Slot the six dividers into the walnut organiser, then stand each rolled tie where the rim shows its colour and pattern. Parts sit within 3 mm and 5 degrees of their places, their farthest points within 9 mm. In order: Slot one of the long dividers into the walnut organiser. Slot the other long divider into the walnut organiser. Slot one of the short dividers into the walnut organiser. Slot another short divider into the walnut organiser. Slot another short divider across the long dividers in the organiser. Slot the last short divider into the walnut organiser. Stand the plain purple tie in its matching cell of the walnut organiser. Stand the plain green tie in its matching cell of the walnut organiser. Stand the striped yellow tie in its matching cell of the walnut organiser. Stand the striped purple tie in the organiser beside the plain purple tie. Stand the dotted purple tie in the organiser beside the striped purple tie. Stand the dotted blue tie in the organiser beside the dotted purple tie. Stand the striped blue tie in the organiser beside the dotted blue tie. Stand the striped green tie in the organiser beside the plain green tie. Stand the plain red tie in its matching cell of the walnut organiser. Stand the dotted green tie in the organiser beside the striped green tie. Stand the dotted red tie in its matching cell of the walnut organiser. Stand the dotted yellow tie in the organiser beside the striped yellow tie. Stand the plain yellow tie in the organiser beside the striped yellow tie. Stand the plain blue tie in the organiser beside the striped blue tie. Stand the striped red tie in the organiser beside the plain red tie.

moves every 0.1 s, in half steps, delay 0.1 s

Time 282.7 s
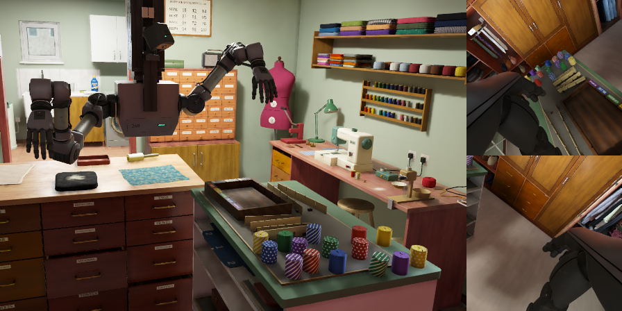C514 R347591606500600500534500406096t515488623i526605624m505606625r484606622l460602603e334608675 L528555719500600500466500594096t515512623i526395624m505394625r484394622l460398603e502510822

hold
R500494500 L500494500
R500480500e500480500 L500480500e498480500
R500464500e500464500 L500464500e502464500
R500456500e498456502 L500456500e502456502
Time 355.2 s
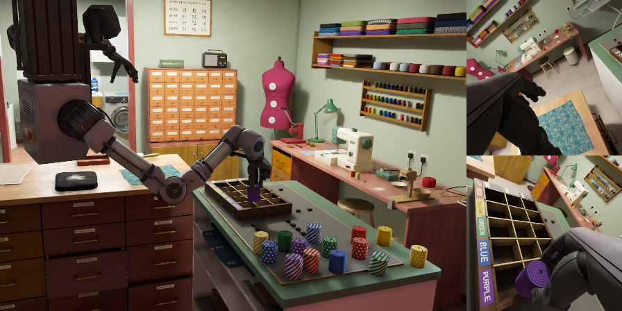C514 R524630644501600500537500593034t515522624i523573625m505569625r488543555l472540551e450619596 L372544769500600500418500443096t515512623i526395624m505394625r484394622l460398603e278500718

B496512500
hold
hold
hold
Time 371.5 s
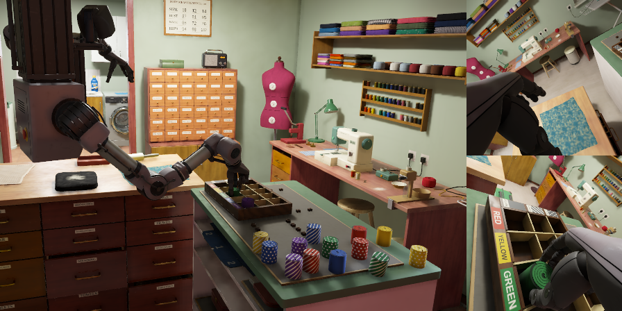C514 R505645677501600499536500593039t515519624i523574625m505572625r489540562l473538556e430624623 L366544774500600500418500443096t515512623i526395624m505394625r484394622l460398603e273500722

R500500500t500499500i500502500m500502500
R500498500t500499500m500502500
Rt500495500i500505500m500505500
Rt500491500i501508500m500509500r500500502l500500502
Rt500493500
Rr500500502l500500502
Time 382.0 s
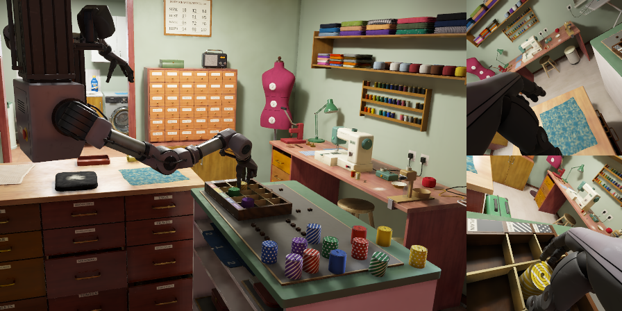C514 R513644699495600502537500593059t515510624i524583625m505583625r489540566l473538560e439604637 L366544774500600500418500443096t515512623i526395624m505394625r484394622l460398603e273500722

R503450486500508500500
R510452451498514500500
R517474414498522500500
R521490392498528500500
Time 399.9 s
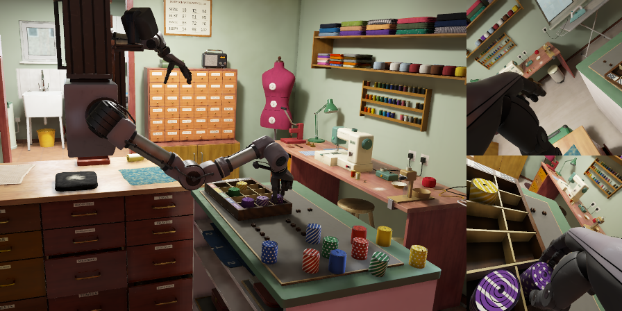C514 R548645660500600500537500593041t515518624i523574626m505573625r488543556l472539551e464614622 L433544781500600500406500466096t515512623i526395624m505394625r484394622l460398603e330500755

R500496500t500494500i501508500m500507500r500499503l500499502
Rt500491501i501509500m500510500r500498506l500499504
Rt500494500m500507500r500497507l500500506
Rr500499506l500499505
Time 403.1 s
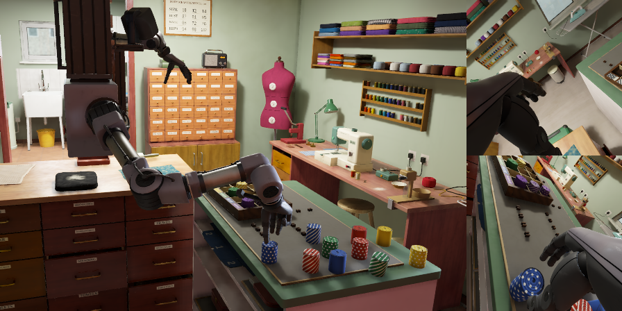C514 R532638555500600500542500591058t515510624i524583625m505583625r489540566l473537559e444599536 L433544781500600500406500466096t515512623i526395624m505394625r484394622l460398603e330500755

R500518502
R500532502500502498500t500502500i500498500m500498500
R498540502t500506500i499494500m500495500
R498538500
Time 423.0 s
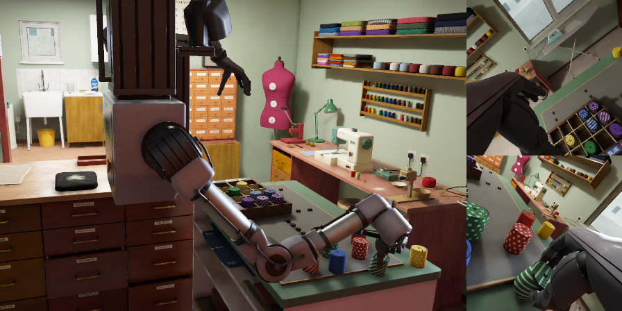C514 R612649542505596526542475587038t515517624i523571625m505570625r489540561l473538556e525627494 L501544671500600500406500465096t515512623i526395624m505394625r484394622l460398603e398500644

R500464504488500503500l500501498
R502454504478500504500r500501497l500501498
R502452504472502504500
R501454506470502504500t501512498i500495499m500495498l500501498
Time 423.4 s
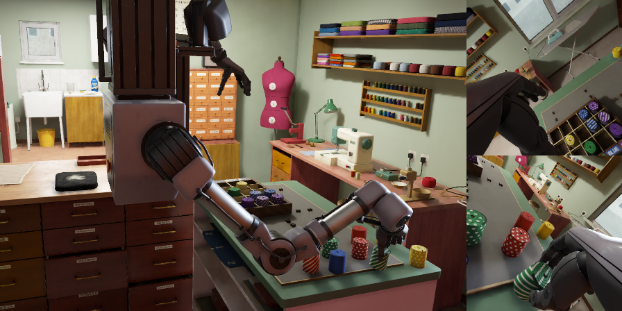C514 R612643542503598517542483589038t515517624i523571625m505570625r488541558l473539553e528624498 L501544671500600500406500465096t515512623i526395624m505394625r484394622l460398603e398500644

R498454504474502504500t501514498i500494499m500494498r500501499
R492454501484510501500
R486454497494522497500r500502499l500501499
R469464495499530492500
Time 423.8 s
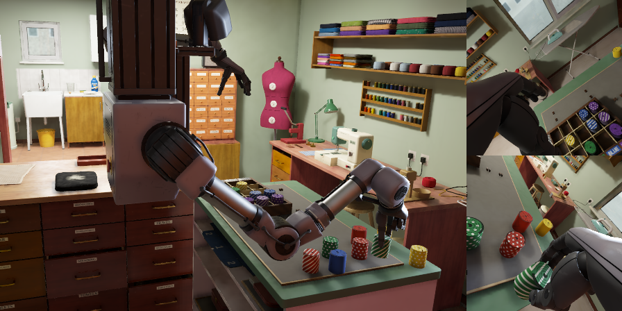C514 R611632542502600500548499588037t515518624i523571625m505570625r488542556l472540551e531619507 L501544671500600500406500465096t515512623i526395624m505394625r484394622l460398603e398500644

R455476490501532490500
R445486489501534490500
R443492487501534490500
R445498487501532490500
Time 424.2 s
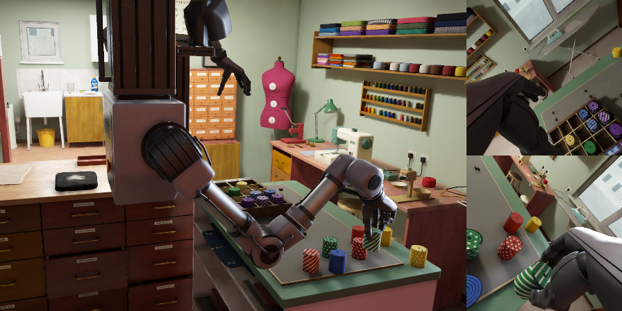C514 R602627540509600500567494574037t515518624i523571625m505569625r488543555l472540551e522627510 L501544671500600500406500465096t515512623i526395624m505394625r484394622l460398603e398500644

R449500488501526492500
R469500493500516496500
R488500497
hold
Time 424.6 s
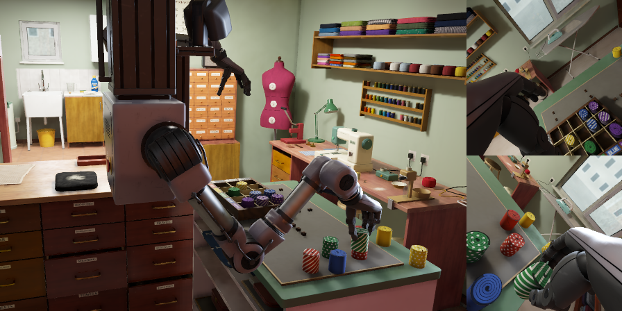C514 R594627537514599499577490562037t515518624i523571625m505569625r488543555l472540551e510633516 L501544671500600500406500465096t515512623i526395624m505394625r484394622l460398603e398500644

hold
B500501501
B500506505
B499515512
B498526522
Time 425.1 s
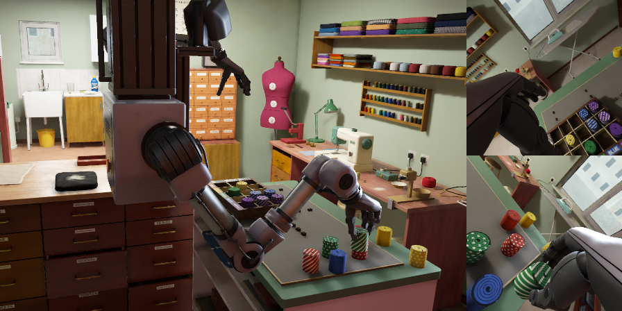C514 R594627538514599498577490563037t515518624i523571625m505569625r488543555l472540551e510633517 L501544671500600500406500465096t515512623i526395624m505394625r484394622l460398603e397500644

B497538532
B496547540
B495556547
B494562552
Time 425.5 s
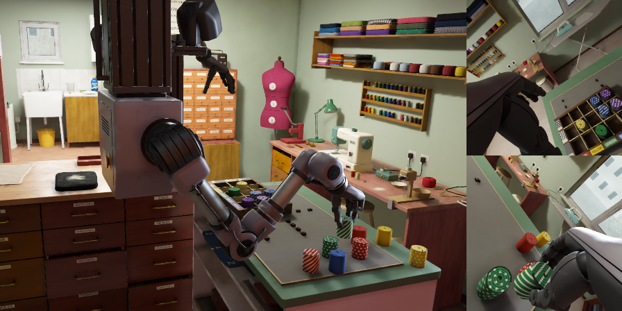C514 R587627564514599500571490569037t515518624i523571625m505569625r488543555l472540551e505633536 L483544689500600500410500457096t515512623i526395624m505394625r484394622l460398603e382500653

B493566557
B492569559
B492569559
R500500500 B493568558
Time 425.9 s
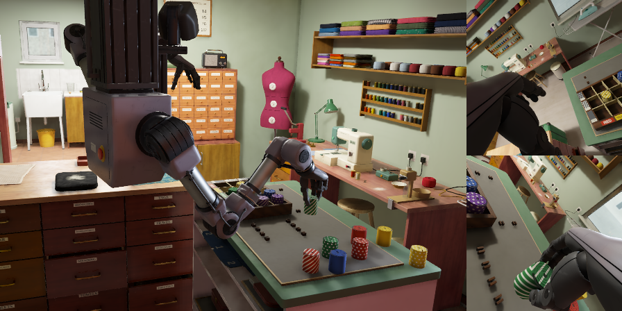C514 R568627612514599502559491580037t515518624i523571625m505569625r488543555l472540551e492633571 L445544719500600500418500443096t515512623i526395624m505394625r484394622l460398603e352500667

B494565556
B494560551
B494555547
R500500498502500500500 B495547540
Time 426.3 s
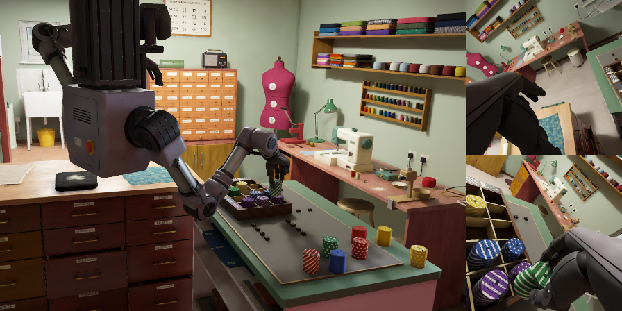C514 R545627652513599503547491588037t515518624i523571625m505569625r488543555l472540551e473633604 L407544739500600500427500432096t515512623i526395624m505394625r484394622l460398603e319500675

B497537532
B498528524
B499516514
hold
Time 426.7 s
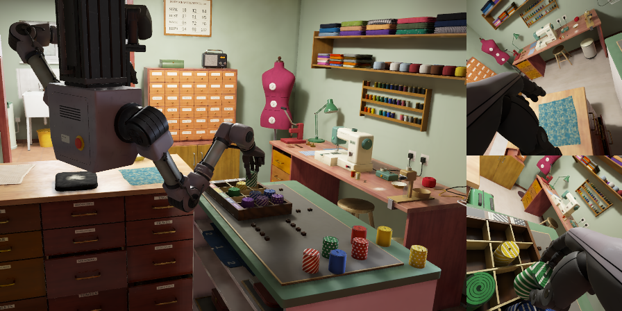C514 R522627680513599506537490592037t515519624i523571625m505569625r488543555l472540551e458633621 L377544751500600500435500424096t515512623i526395624m505394625r484394622l460398603e298500678

hold
hold
hold
hold
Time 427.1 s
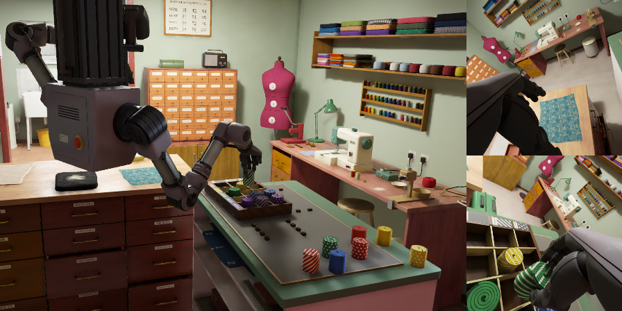C514 R520627683513599506536490593037t515518624i523571625m505569625r488543555l472540551e457633623 L372544753500600500436500423096t515512623i526395624m505394625r484394622l460398603e297500677

R498522502
R498546502502500498500
R498568502
R500572500
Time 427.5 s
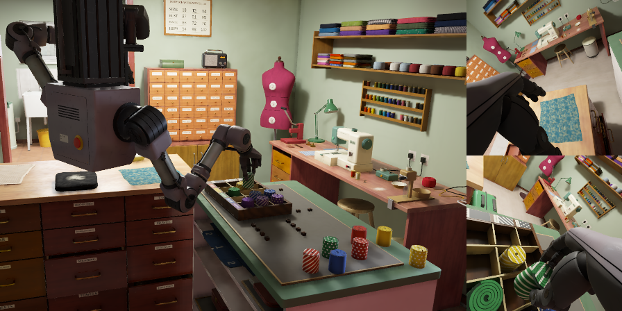C514 R519630684513599506536490593037t515519624i523571625m505569625r488543555l472540551e455635621 L372544753500600500436500423096t515512623i526395624m505394625r484394622l460398603e297500678

R500560500
R498540500t501508499i500496500m500496499
R500520502t500503500i500499500m500499500
Rt500499500i500501500m500501500
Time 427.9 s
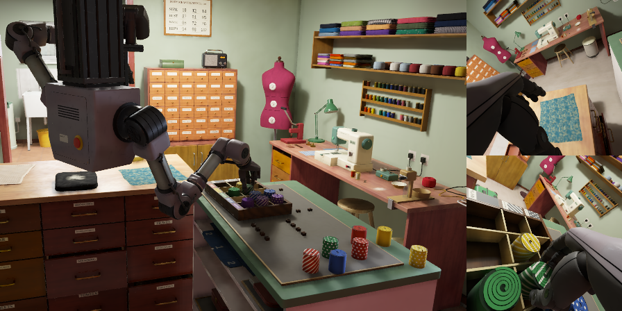C514 R519644684514599507536489593037t515518624i523571625m505570625r488543555l472540551e451639615 L372544753500600500436500423096t515512623i526395624m505394625r484394622l460398603e297500678

hold
R500496500i500501500m500501500
R500494500t500499500i500501500
R500494500t500498500i500503500m500503500
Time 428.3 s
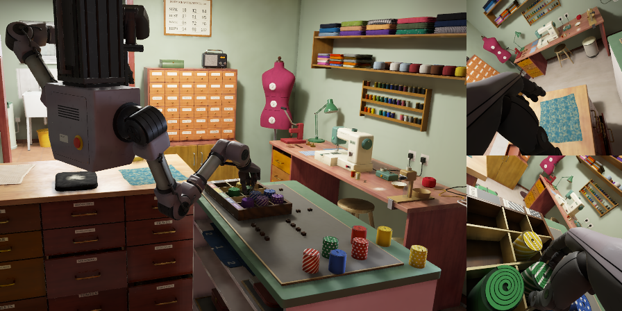C514 R519645684514599507536489593041t515516625i523573625m505571625r488543555l472540551e451639615 L372544753500600500436500423096t515512623i526395624m505394625r484394622l460398603e297500678

Rt500494500i501507500m500509500r500499503l500499502
Rt500493500i501509500m500512500r500497506l500499504
Rt500495500m500508500r500497506l500499504
Rt500499500r500498506l500499505
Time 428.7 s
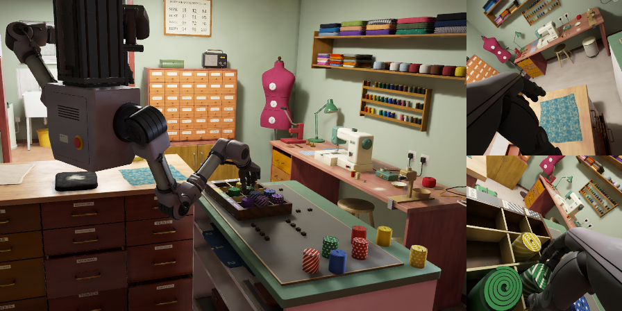C514 R519644684514599507536489593053t515511625i523580626m505580626r488542558l472539553e451639615 L372544753500600500436500423096t515512623i526395624m505394625r484394622l460398603e297500678

Rr500500505l500499504
Rl500499504
Rr500500502
R502500498
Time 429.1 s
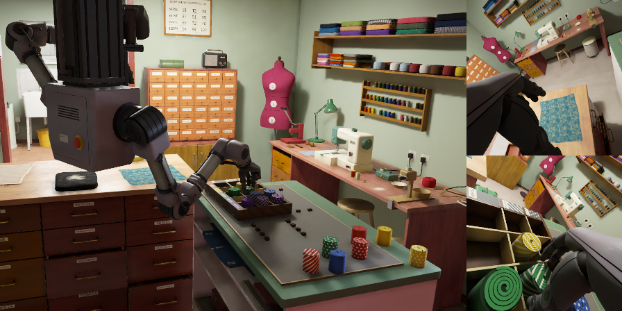C514 R519644684514599507536489593058t515510625i524583625m505583626r489540565l473538558e451639615 L372544753500600500436500423096t515512623i526395624m505394625r484394622l460398603e297500678

hold
hold
hold
R504476496498502500500m500501500
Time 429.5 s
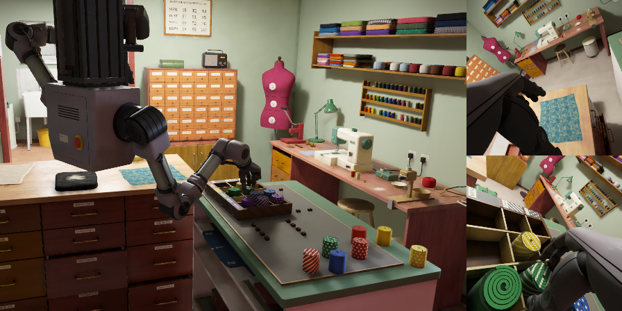C514 R519644684514599507536489593058t515510625i524583625m505583626r489540566l473538559e451639615 L372544753500600500436500423096t515512623i526395624m505394625r484394622l460398603e297500678

R511454489498506500500
R535454467500512502500
R557474441500518502500
R574488424500522502500
